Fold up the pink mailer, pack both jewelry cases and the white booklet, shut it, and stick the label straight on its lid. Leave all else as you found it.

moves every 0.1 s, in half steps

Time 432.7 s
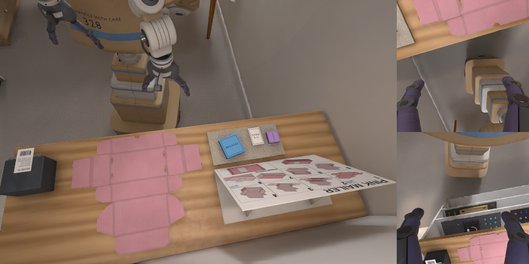C567 R407627384500600500600500492126t500426646i500574647e358561409 L481641349500600500400500507126t500575646i500426647e513570393

R497498503 L497498503
R497494503 L497494503
R497486503e502490500 L499486504e496490499
R499476504e502478500 L499474504e496478499
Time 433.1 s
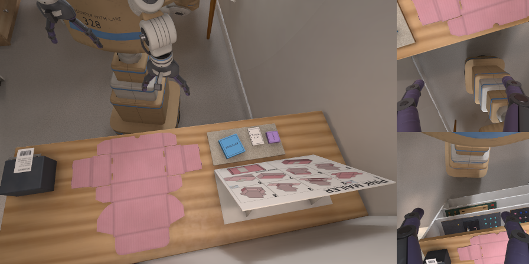C567 R407625384500600500600500492126t500426646i500574647e358561410 L481639350500600500400500507126t500575646i500426647e513570394

R499466504e502468500 L497464503e496468499
R498458501e503462503 L498456501e492462498
R498446501e506454508 L498446501e489454502
R497446503e506454508 L499446504e491454502
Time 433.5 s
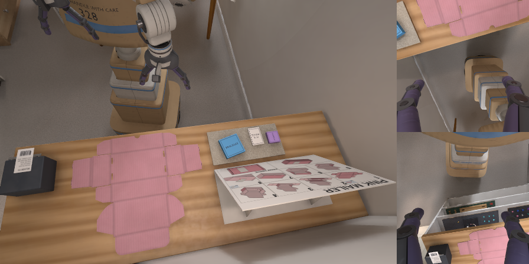C567 R407616384500600500600500492126t500426646i500574647e359552411 L481630350500600500400500507126t500575646i500426647e512561394

R497448503e505456505 L499448504e494456501
R498452501e504458501 L498452501e494458499
R500456502e502458500 L498454501e494458499
R500456502e502458500 L498454501e496458499
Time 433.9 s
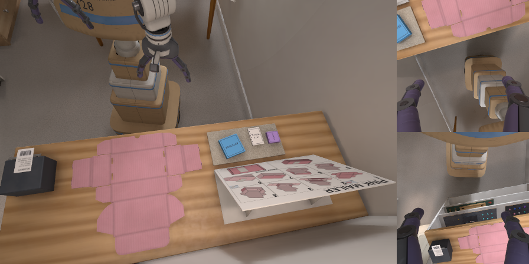C567 R407606384500600500600500492126t500426646i500574647e359543412 L481620350500600500400500507126t500575646i500426647e512552395

R497454503e502456500 L497452503e496456499
R497456503e502458500 L497454503e496458499
R497454503e502458500 L497452503e494458499
R497452503e504458501 L498452501e494456499
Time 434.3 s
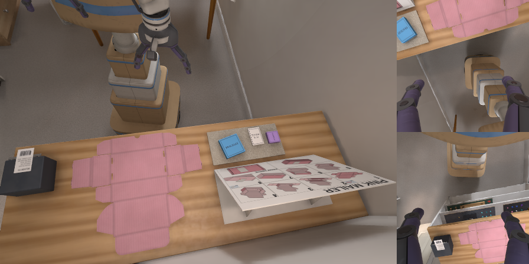C567 R407597384500600500600500492126t500426646i500574647e360533413 L481610350500600500400500507126t500575646i500426647e511542395

R499454504e502458500 L499454504e494458499
R500456502e502458500 L499456504e496458499
R498458501e500460498 L497456503e497460497
R497456503e500460498 L498454501e495460497
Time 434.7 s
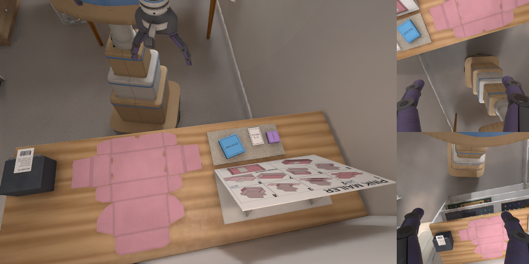C567 R407588384500600500600500492126t500426646i500574647e360524413 L481602350500600500400500507126t500575646i500426647e511533395

R497456503e502458499 L498454501e495458497
R497454503e502458500 L497454503e496458499
R497454503e502458499 L497454503e496458499
R497458503e501460496 L499458504e499460498
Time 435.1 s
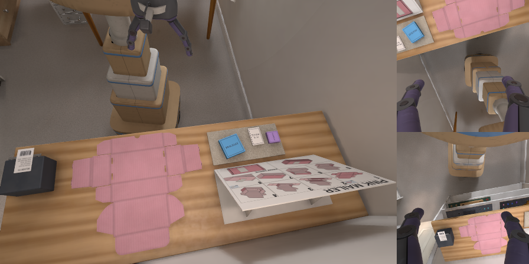C567 R407579384500600500600500492126t500426646i500574647e360515413 L481592349500600500400500507126t500575646i500426647e511524395

R498466501e498464491 L499466504e501464494
R498478501e496474491 L497476503e501474494
R499488504
hold
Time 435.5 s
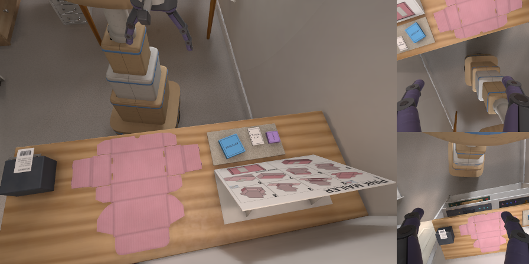C567 R407575384500600500600500492126t500426646i500574647e359509412 L481589349500600500400500507126t500575646i500426647e511518395

L499496504
hold
hold
hold
B503501502
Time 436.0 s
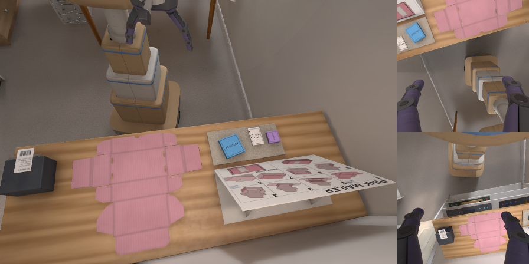C567 R407575384500600500600500492126t500426646i500574647e359509412 L482589349500600500400500507126t500575646i500426647e511518395

B508504505
B515507509
B521510513
B528513517
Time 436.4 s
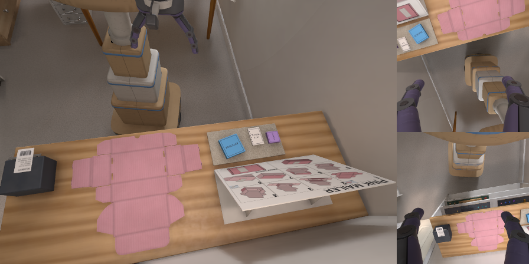C567 R410575378500600500600500495126t500426646i500574647e363509405 L486589345500600500400500505126t500575646i500426647e515518391

B533515520
R499498502 B537517523
B541519525
B543520526
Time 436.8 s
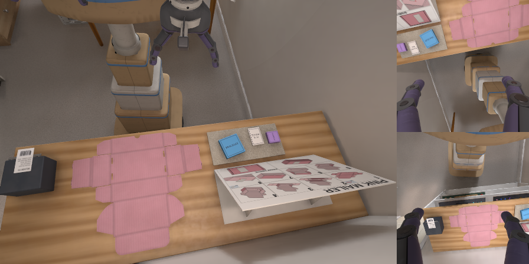C567 R422575362500600500600500501126t500426646i500574647e372509385 L499589334500600500400500498126t500575646i500426647e525518382

B543521526
B543521526
B542520526
B538518523
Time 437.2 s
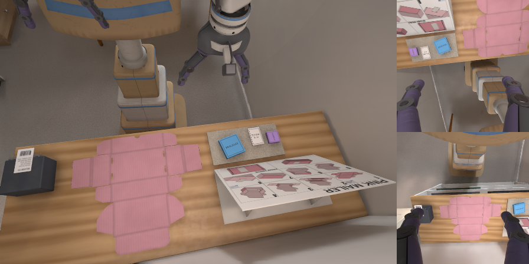C567 R437575343500600500600500509126t500426646i500574647e385509363 L516589322500600500400500490126t500575646i500426647e538518372

B535516521
B530513518
B524511515
B517508511
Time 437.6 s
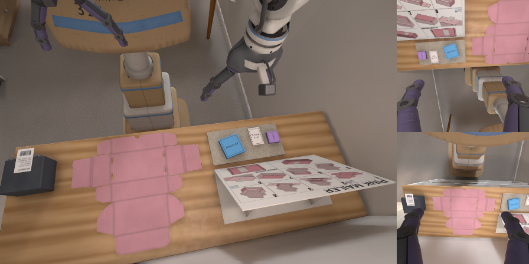C567 R448575331500600500599500514126t500426646i500574647e395509348 L528589314500600500401500485126t500575646i500426647e547518365

B511505506
hold
hold
hold
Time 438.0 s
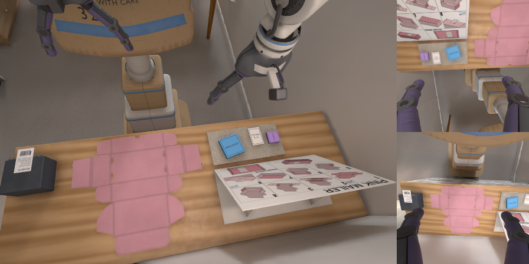C567 R450575329500600500599500515126t500426646i500574647e397509345 L531589313500600500401500484126t500575646i500426647e549518364

hold
hold
E496504
R496498503 E478520
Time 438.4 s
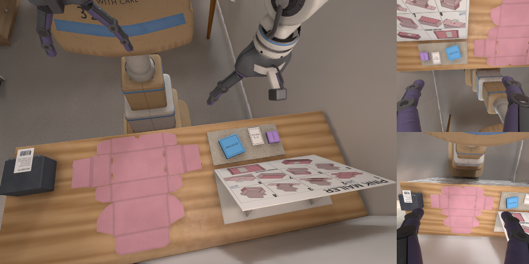C567 R450575329500600500599500515126t500426646i500574647e397509345 L531589312500600500401500484126t500575646i500426647e549518364

E452543
E432560
E433560
E454541
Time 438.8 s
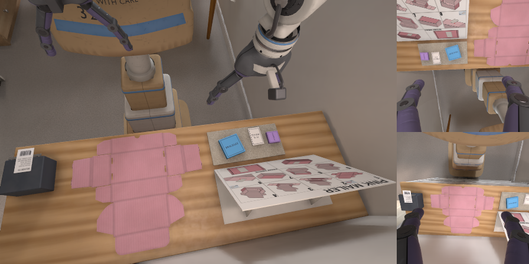C567 R450575329500600500599500515126t500426646i500574647e397509345 L531589312500600500401500484126t500575646i500426647e549518364

hold
hold
hold
hold
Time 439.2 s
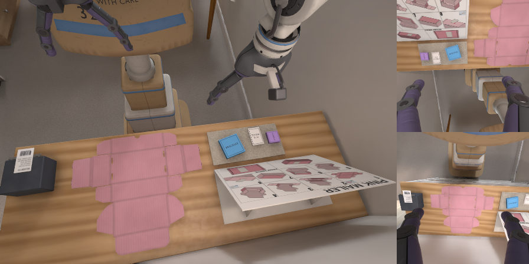C567 R450575329500600500599500515126t500426646i500574647e397509345 L531589312500600500401500484126t500575646i500426647e549518364

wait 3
L495498503500498500500
L496504501500494500500
L496512499500486498500
L496520499500480498500
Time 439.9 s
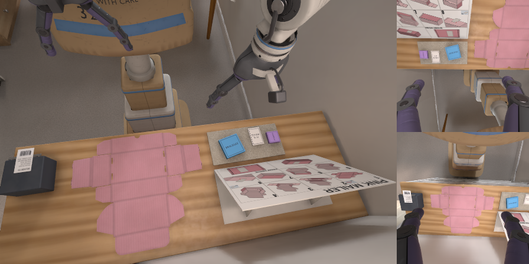C567 R450575329500600500599500515126t500426646i500574647e397509345 L530591312500600501403500477126t500575646i500426647e549519363

L494526499500474498500
L492532497500466500500
L490538497498458500500
L488544496498454500500
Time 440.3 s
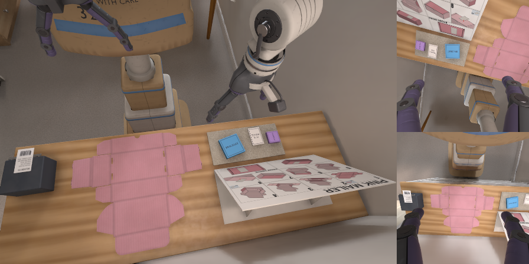C567 R450575329500600500599500515126t500426646i500574647e397509345 L529599311501600501412501453126t500575646i500426647e552523360

L484548498498448500500
L482552497498442502500
L480554497495436503500
L478558499495432505500
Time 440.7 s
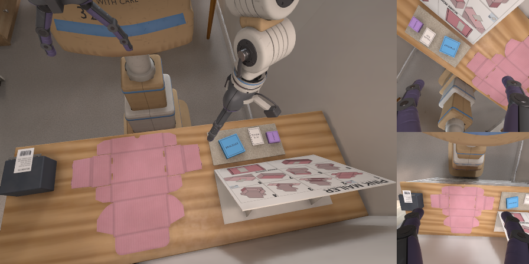C567 R450575329500600500599500515126t500426646i500574647e397509345 L526610310499600499440499420126t500575646i500426647e555531356

L474558500495428507500
L469558501497424510500
L467558503496420512500
L467554505498418514500
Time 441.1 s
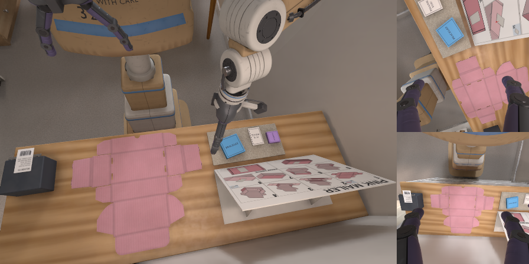C567 R450575329500600500599500515126t500426646i500574647e397509345 L520623309494600495492494401126t500575646i500426647e559541352

L465550507498418516500
L462546508499418518500
L462544508501416520500
L464540509503418521500
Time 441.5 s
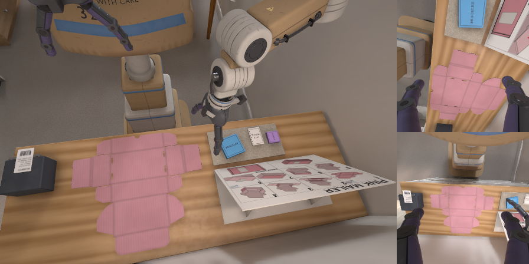C567 R450575329500600500599500515126t500426646i500574647e397509345 L513634310486598489550497414126t500575646i500426647e562551350

L466534509503420523500
L466530511505422523500
L468526511506424525500
L472520510507432523500
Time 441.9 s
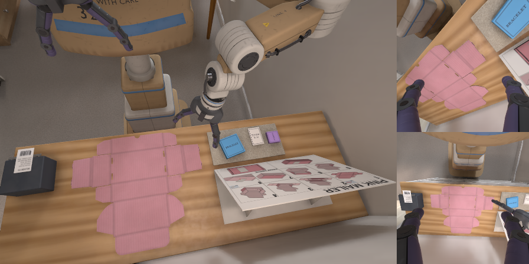C567 R450575329500600500599500515126t500426646i500574647e397509345 L506640312478596482588512454126t500575646i500426647e565560351

L472516508507438523500
L476512509507444521500e511540506
L479510507507450519500
L483508507508458515500
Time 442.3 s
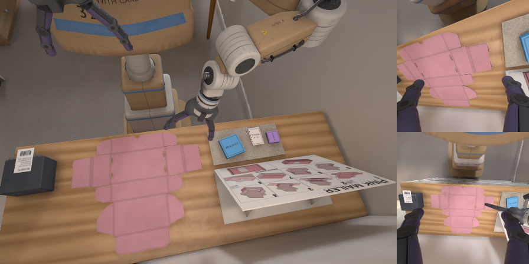C567 R450575329500600500599500515126t500426646i500574647e397509345 L501643313472593477596527491126t500575646i500426647e567568352

L487504506506466513500
L489502504504474511500
L493500505503484507500
L495498503
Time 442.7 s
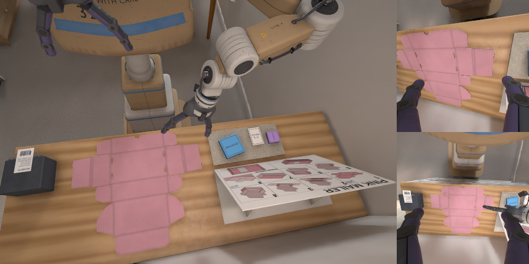C567 R450575329500600500599500515126t500426646i500574647e397509345 L500644313470592475594533508126t500575646i500426647e568570353

L495498503500498502500
hold
hold
L498496502
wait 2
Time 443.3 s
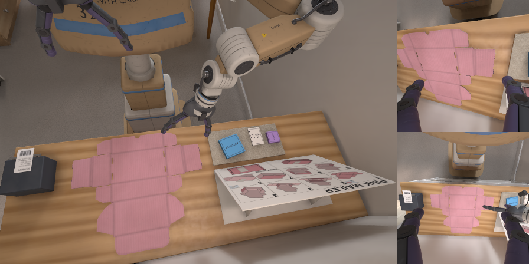C567 R450575329500600500599500515126t500426646i500574647e397509345 L500644313469592475594534509126t500575646i500426647e568570353

L497494504
L495494503
hold
hold
hold
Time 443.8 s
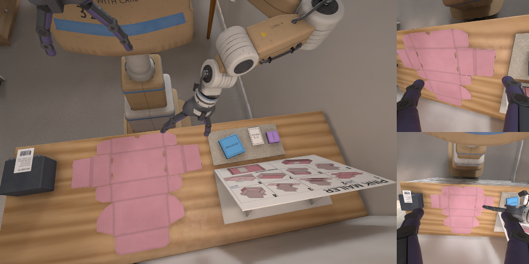C567 R450575329500600500599500515126t500426646i500574647e397509345 L499644313469592475594534509126t500575646i500426647e568570353

R496500499
R492514487498500500500
R485538463494498501500
R477568438490498500500
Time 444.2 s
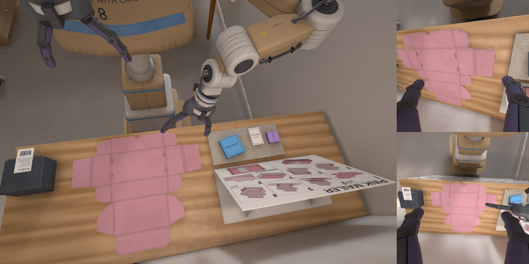C567 R448581323499600498599501516126t500426646i500574647e396511342 L499644313469592475594534509126t500575646i500426647e568570353

R470600419486498500500
R466628416484496496500
R465652426485494492500e459596411
R467660448486496488500e454610416
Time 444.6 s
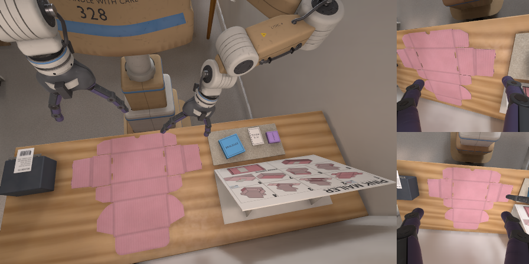C567 R442609306502599489598500519126t500426646i500574647e390525326 L499644313469592475594534509126t500575646i500426647e568570353

R472660473486496486500e452616428
R476644498491498482500e454608446
R479624517493500483500e459598461
R482594526494502485500e463582474
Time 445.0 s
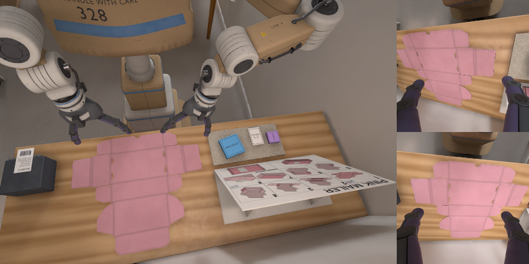C567 R438638305513598483597491520126t500426646i500574647e381547314 L499644313469592475594534509126t500575646i500426647e568570353

R488560524498502488500
R494530515
R497508508
hold
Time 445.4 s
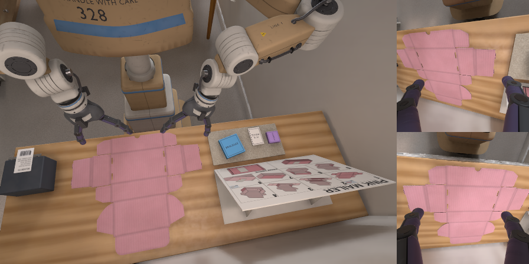C567 R437644308517597482597487519126t500426646i500574647e378555312 L499644313469592475594534509126t500575646i500426647e568570353

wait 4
R497496504
hold
R500496502
R500496502
hold
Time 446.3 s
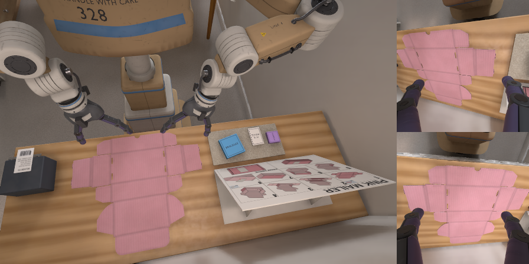C567 R437644308517597482597487519126t500426646i500574647e377554312 L499644313469592475594534509126t500575646i500426647e568570353

R497502504e494522497 L500500502e500516502
R498514502e489566492 L498512502e498554500
R498528502e487598492 L498528502e496586501
R498532502e493602495 L498534502e492590501
